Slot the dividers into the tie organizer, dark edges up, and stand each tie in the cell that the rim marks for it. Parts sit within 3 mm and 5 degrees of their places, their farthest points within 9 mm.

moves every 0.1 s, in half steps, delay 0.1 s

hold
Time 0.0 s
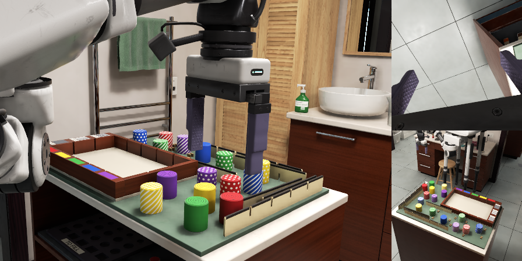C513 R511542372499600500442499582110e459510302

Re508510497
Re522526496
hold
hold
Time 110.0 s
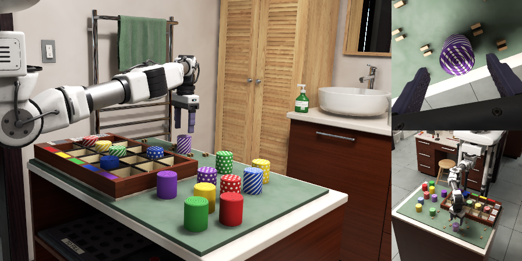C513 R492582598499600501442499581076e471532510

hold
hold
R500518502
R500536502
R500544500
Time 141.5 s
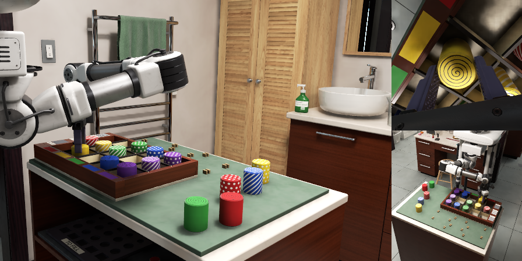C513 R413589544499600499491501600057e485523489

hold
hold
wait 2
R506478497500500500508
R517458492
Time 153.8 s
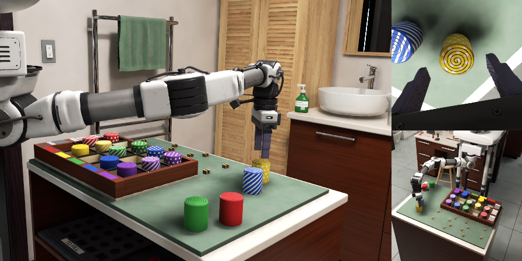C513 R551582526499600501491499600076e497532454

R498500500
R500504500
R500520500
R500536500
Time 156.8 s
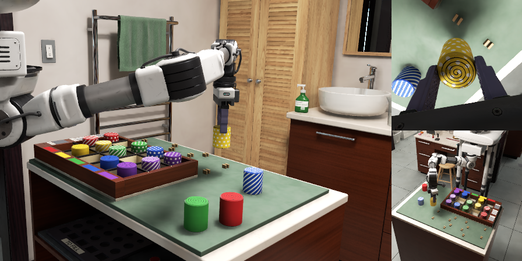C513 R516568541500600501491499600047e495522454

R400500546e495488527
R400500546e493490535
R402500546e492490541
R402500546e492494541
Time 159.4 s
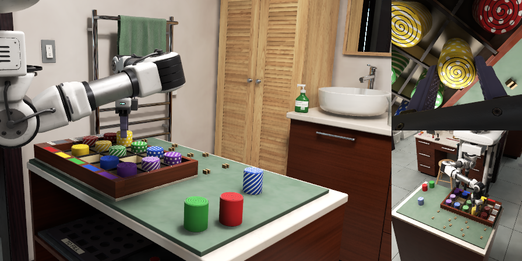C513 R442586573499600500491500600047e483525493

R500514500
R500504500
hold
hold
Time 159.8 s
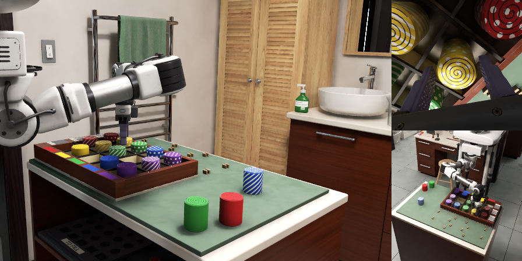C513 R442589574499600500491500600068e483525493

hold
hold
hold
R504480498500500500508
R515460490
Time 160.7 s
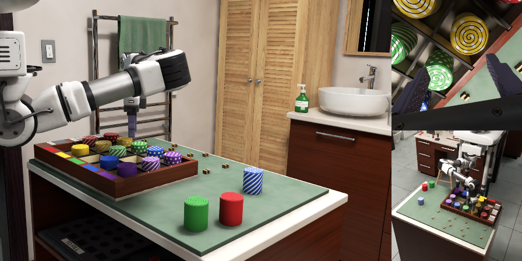C513 R454579565499600500491500600076e488521480

R592494435e528502415
R592498435500500500500e524506415
R592500433e520506418
R592500433e514506420
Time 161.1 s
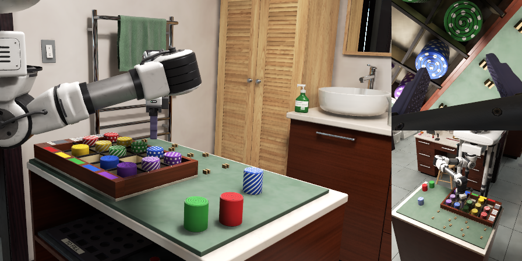C513 R473578552499600501491499600076e493521463

R592500435e511508423
R592500435e507510429
R594500435e504508433
R594500435e502510438
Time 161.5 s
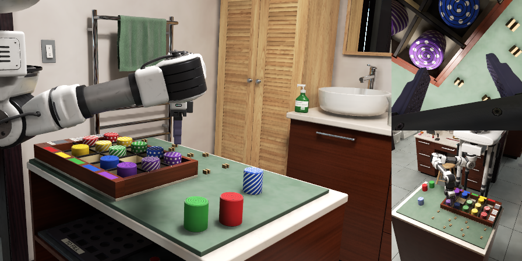C513 R493578539499600501491499600076e495523447

R592500435e498506442
R592500435e497506446
R592500433e495506450
R592500435
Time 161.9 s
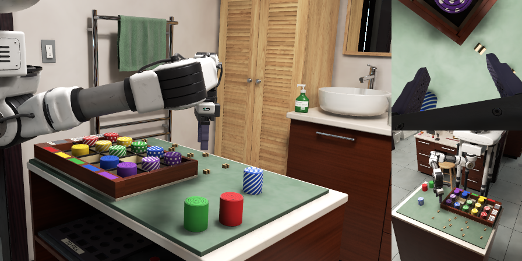C513 R512578525499600501491499600076e495525436

R592502435
R592502435e497510470
R592506435e495508472
R586510437e498510482
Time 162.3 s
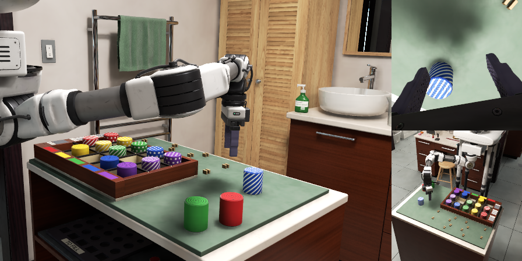C513 R532578512499600501491499600076e494527429

R568520451e499514486
R543524470
R521518486
R508508495
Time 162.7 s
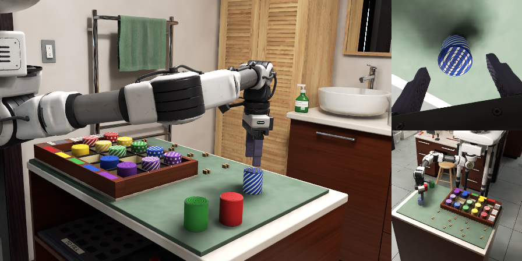C513 R542582505499600501491499600076e494530428

hold
hold
R500518500
R500536500
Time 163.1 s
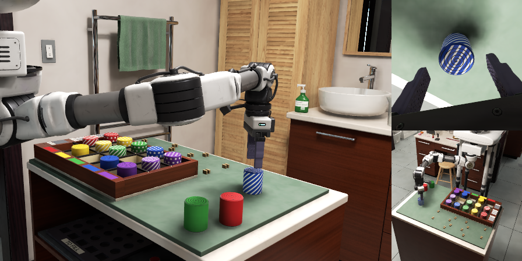C513 R542583505500600501491499600076e494531428

R500544500
R500536502
R500520500
hold
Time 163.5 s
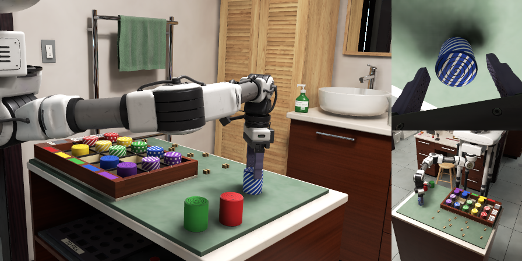C513 R542590505500600501491499600076e495535427

hold
R500500500500500500469
hold
hold
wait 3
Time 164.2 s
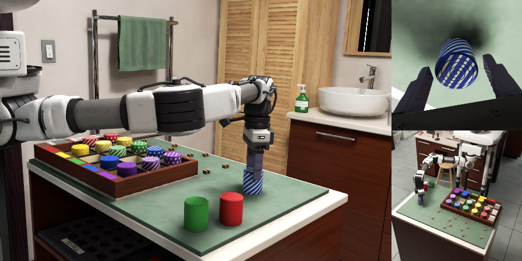C513 R542590505500600501491499600054e495535427

hold
hold
R500496500
R498478500
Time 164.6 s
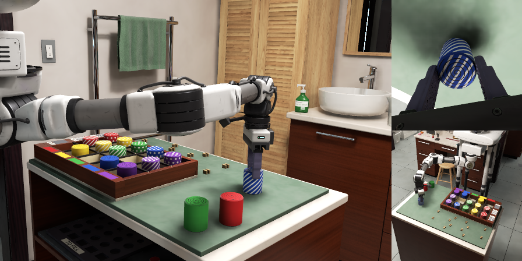C513 R542590505500600501491499600047e495535427

R496454502500500500497e496470502
R480428506e492456499
R461412512e490452497
R434422521e489458493
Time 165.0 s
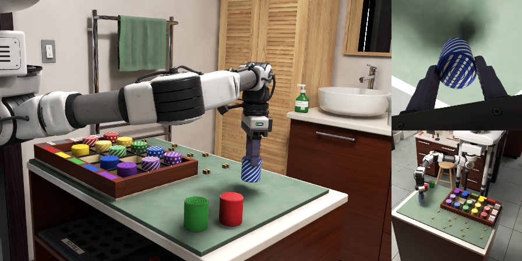C513 R538577506500600501491499600047e494527427

R414440528e489464493
R399464532e491474493
R395480532e494480497
R391492535e496484500
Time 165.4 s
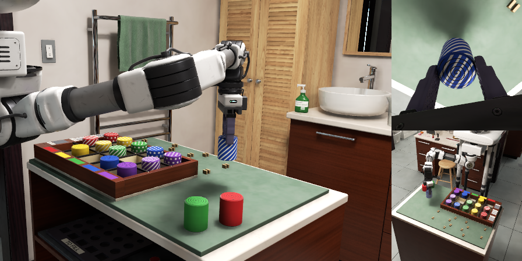C513 R518569512500600501491499600047e492521425

R391498535e497484506
R391500535e499486514
R391502535e500486520
R391502537e501484528
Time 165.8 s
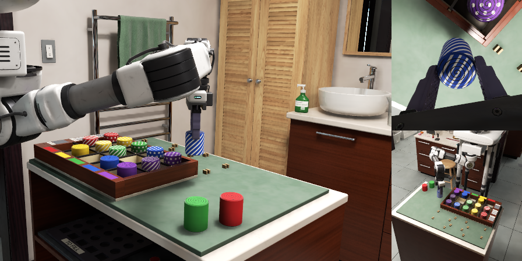C513 R496568518500600500491500600047e491518428

R391500535e501482534
R391500535e502482540
R393502535e505490548
R393510535e514516559
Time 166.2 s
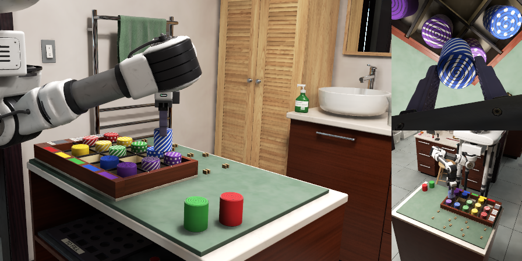C513 R473569525500600500491500600047e492514436

R399518532e514522563
R424530523
R455534514
R480524506
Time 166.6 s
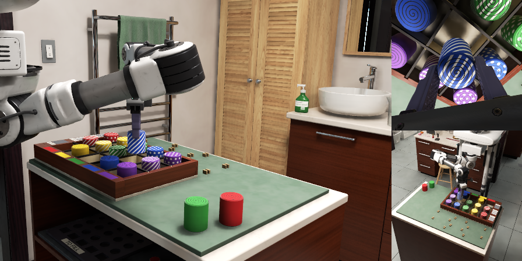C513 R457574530500600500491500600047e494518447

hold
hold
hold
hold
R502516502
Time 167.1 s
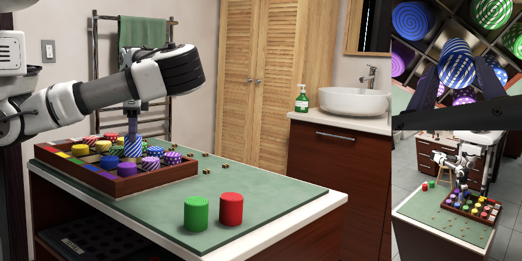C513 R456575530499600500491500600047e494518447

R502534502
R500552500
R500558500
R500548500e504518504
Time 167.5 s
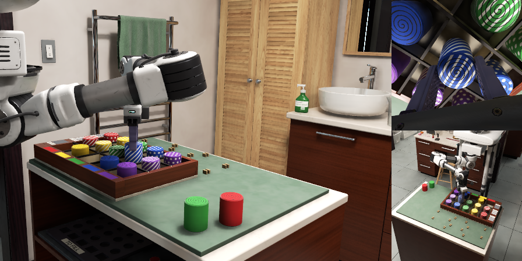C513 R457585530499600500491500600047e495523448

R500530500500500500521e502508502
R500514500
hold
hold
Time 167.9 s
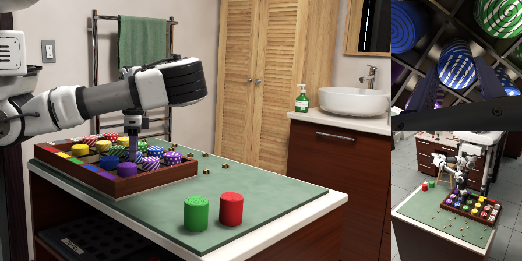C513 R457589530499600500491500600054e495524448

hold
hold
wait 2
R502480496500500500508
R507460485
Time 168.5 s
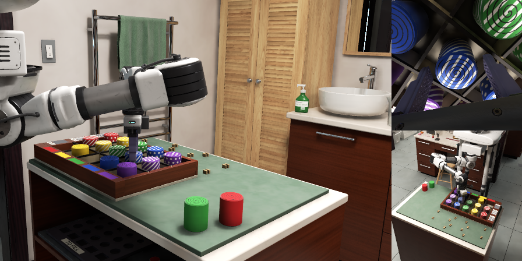C513 R457589530499600500491500600068e495524448

R524450457
R539456430
R550470413e483496389
R551482407e477504384
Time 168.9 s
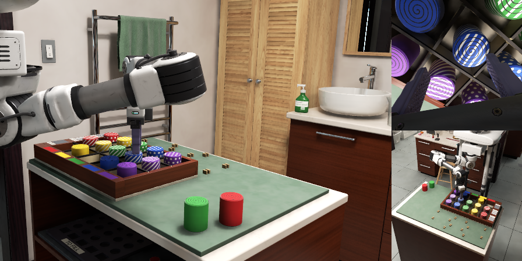C513 R462579520499600500491500600076e493522432

R553492404e471514384
R553498402e465522387
R553500404e459524391
R553500404e452522398
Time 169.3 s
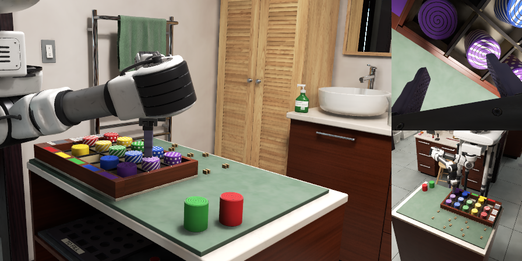C513 R474578501499600501491499600076e486526408

R553500404e447522405
R555500402e443526411
R555500404e442526419
R553502404e441526427
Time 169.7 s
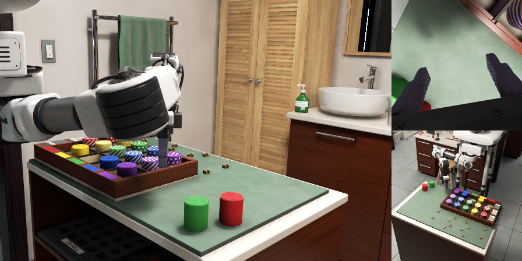C513 R485578481499600501491499600076e475531389

R553502404e439520436
R553502402e440518444
R553506404e443520449
R550512411e446502459
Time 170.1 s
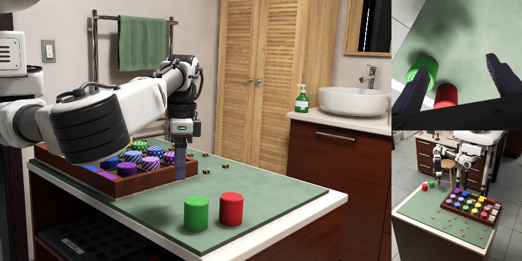C513 R496578461499600501490499600076e462536376

R539520430e453484468
R526522453e470486483
R512516479
hold
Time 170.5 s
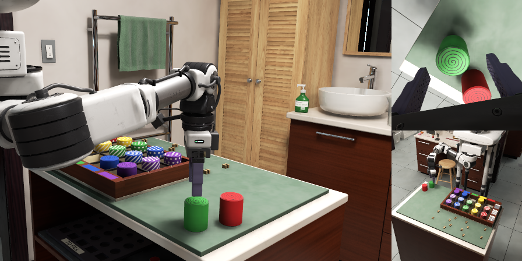C513 R504582449499600501491499600076e456535372

hold
hold
hold
R502518500
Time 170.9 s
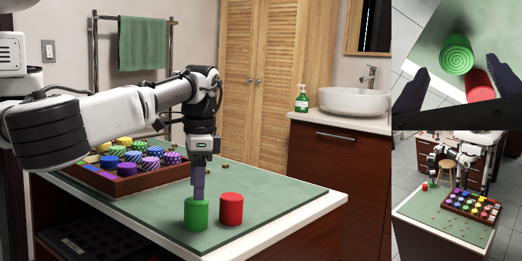C513 R504582448499600501491499600076e456535372

R502536500
R500544500
R500536500
R500522500
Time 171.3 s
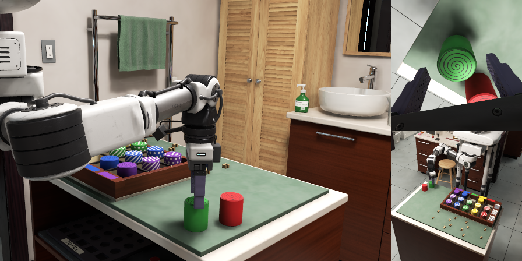C513 R504589448499600501491499600076e456539372

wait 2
R498500500500500500469
hold
R500500500
hold
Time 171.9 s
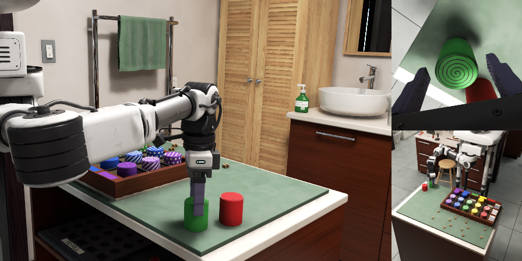C513 R504591448500600501491499600076e456539372

hold
hold
hold
hold
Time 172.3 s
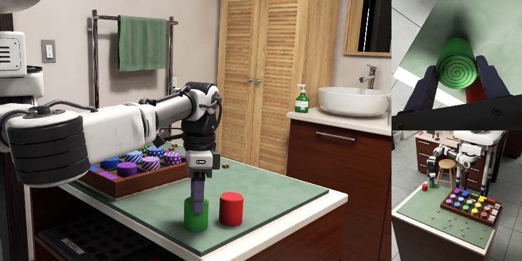C513 R504591448500600501491499600049e456539372

R500496500
R500478502
R496454504500500500497e500474502
R485428515e505456510
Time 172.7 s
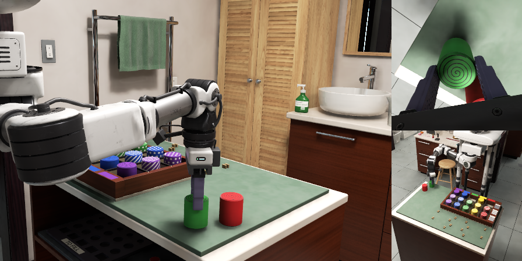C513 R504586449500600501491499600047e456537372

R473414529e507446513
R455422551e516450521
R440440566e523454526
R429464577e531462531
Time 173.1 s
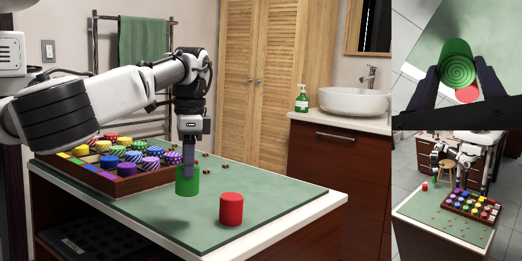C513 R495571458500600500491500600047e459527376

R426482582e536466537
R426494584e543468546
R424498584e545466554
R424500586e548462562
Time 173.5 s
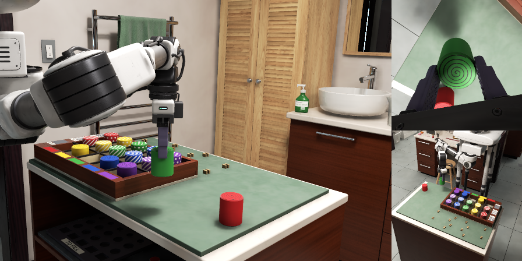C513 R479569474500600500491500600047e467519385

R424500586e549460572
R424500586e560480583
R424500584e565494594
R424502586e569504610
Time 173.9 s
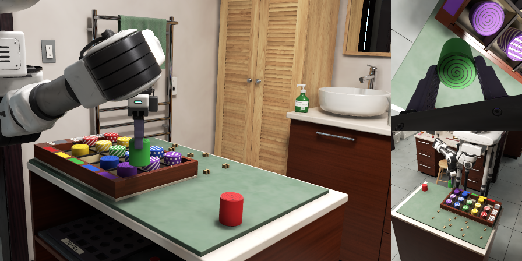C513 R463569491500600499491501600047e479514402

R424500586e562500619
R424500586e557508627
R424500584e545506632
R424502584e529496634
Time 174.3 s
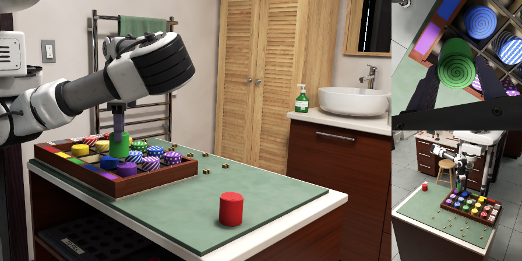C513 R447569508500600499491501600047e490515429

R424504584e520502639
R426510584e509506638
R429518577e496500625
R447528557e491496589
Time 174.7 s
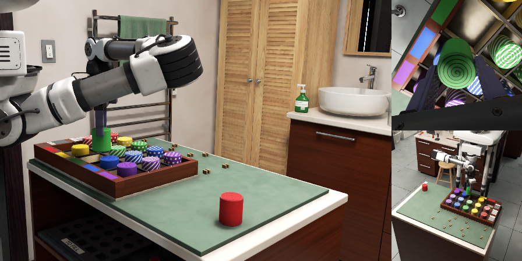C513 R432571525500600499491501600047e492514457

R469534535e493502553
R487524515
hold
R500500500
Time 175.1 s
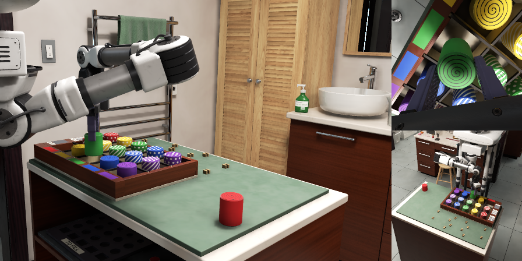C513 R427576530500600499491501600047e491514465

hold
R502502500
R502516500
R502532500
R500548500
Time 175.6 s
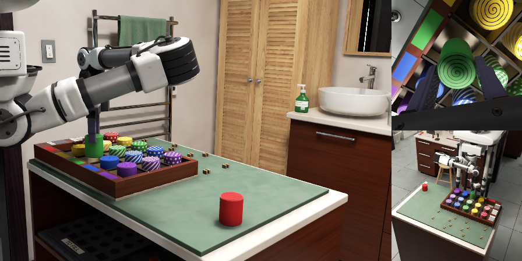C513 R428579530500600499491500600047e491516465

R500556500
R500548500
R500532500500500500521
R500514500
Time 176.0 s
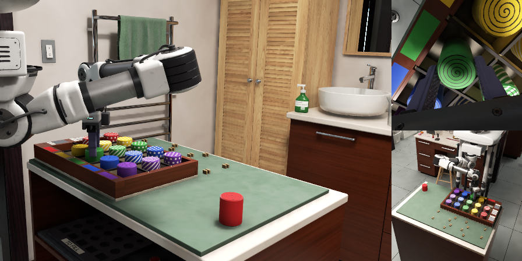C513 R428588530499600499491501600047e492520466

hold
hold
hold
hold
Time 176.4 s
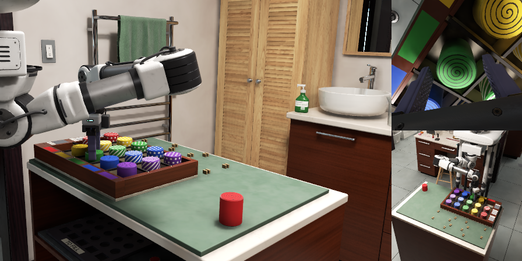C513 R428589530499600499491501600068e492521466

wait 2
R504480496500500500508
R513460489
R539452470e504480435
R563456450
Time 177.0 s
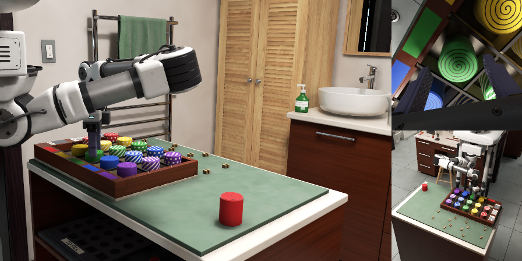C513 R430584528499600500491500600076e493518460

R580468436
R586482431
R588494429
R590498429
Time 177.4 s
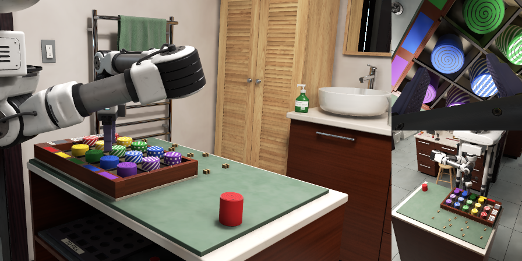C513 R446578515499600500491500600076e494522435

R590500429e479528384
R588502429e471526390
R588502429e466526399
R588500431e465530409
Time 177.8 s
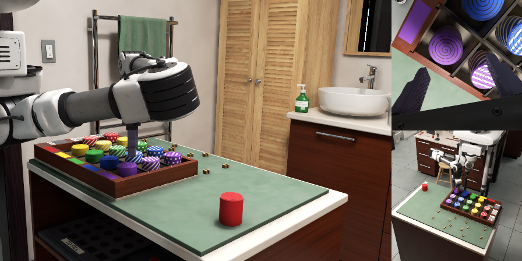C513 R465578501499600500490500600076e488528411

R590500431e462526417
R588500429e461524427
R588500429e462524435
R588500431e465522445
